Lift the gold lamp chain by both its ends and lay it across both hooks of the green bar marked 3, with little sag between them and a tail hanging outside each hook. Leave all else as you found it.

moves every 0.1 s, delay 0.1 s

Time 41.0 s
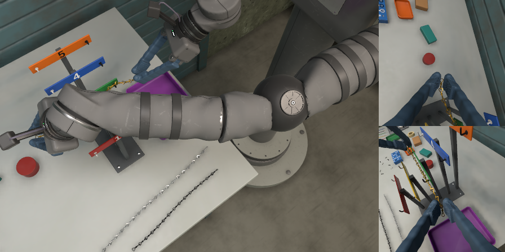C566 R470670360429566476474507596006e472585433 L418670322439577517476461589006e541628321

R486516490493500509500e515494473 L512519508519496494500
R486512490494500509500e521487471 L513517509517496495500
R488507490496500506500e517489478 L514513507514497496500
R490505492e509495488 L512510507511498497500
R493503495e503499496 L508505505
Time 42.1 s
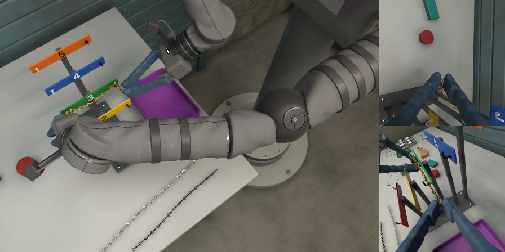C566 R463676355421554470473513595006e479582421 L425678326444575536467440573006e543635318

hold
hold
hold
hold
hold
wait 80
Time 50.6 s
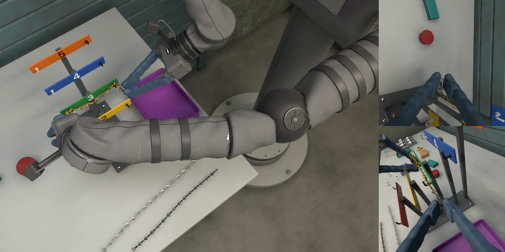C566 R463676355421554470473513595007e479582421 L425678326444575536467440573006e543635318

hold
hold
hold
hold
hold
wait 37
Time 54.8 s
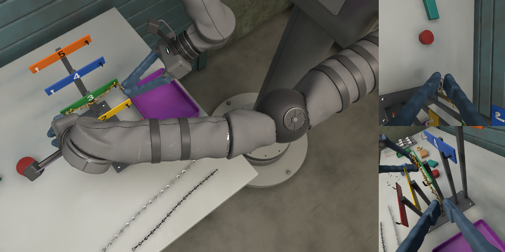C566 R463676355421554470473513595007e479582421 L425678326444575536467440573006e543635318

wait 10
R500501500 L500501500
R500502500500500500510 L500502500500500500510
hold
hold
hold
R502500500 L499500499
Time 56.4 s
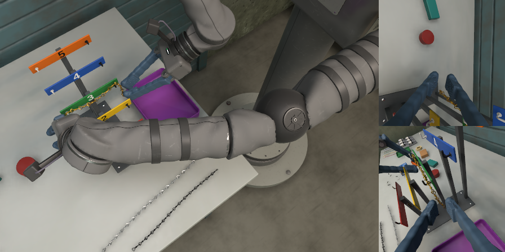C566 R463677355421554470473513595017e479582421 L425678326444575536467440573016e543635318

R508499502501500499500 L499497491497502501500
R516497504502500497510 L499492482494503502500
R526490503504500494500 L501484470489506505500
R534483500506500492512 L504477462485507506514
R537475495507500491500 L510469456482509508500
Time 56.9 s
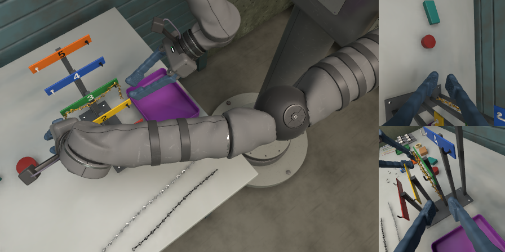C566 R468676356423557471473512596027e479581421 L425676321444575534471444577016e543632318

R538469491508500490513 L515463455480510508526
R535465486508500490500 L519459457479511509500
R533464483508500489507 L520458461480510508525e527490465
R526468484507500491500 L518463468483509507500e525490470
R520474487505500493500 L515471476487507506500
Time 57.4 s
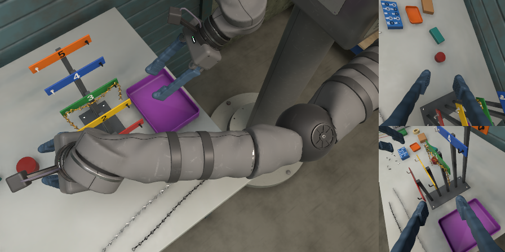C566 R483663352432570478474505596059e484573422 L431661303438576520488466593048e551629306

R511484492503500495500 L510483486492505503500
hold
hold
hold
hold
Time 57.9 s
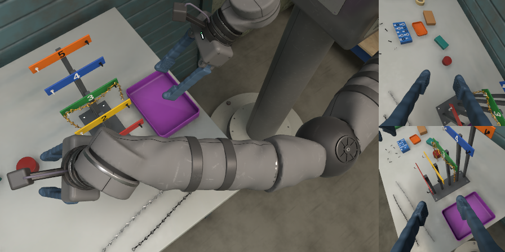C566 R488656348437575482475502597059e486570421 L435653297436575515496477597048e556626300

hold
hold
hold
hold
hold
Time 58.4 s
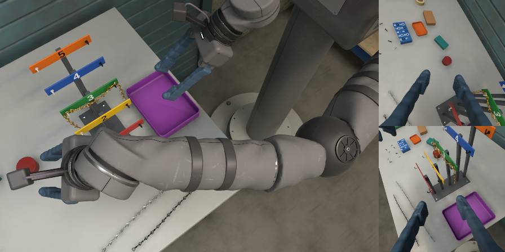C566 R488656348437575482474502597059e486570421 L435653297436575515496477597048e556626300

hold
hold
hold
hold
hold
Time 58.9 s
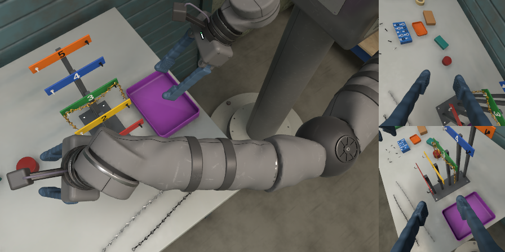C566 R488656348437575482474502597059e486570421 L435653297436575515496477597048e556626300

hold
hold
hold
hold
hold
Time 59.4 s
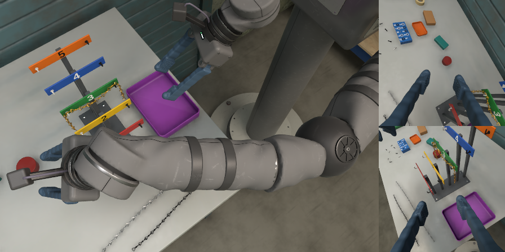C566 R488656348437575482474502597059e486570421 L435653297436575516496477597048e556626300

hold
hold
hold
hold
hold
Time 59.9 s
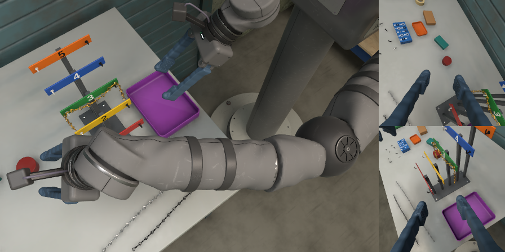C566 R488656348437575482474502597059e486570421 L435653297436575515496477597048e556626300

done
